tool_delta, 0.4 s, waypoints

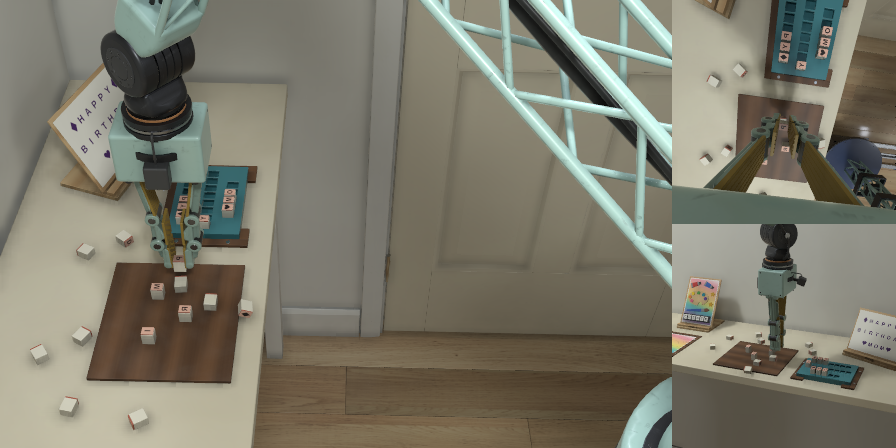R -221 960 924, 0 100 -2, 100 0 -2, 17. Base. Camera 1035, 1 70 71, 100 -1 0

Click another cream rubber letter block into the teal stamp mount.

R638486498501502500492 B500500500
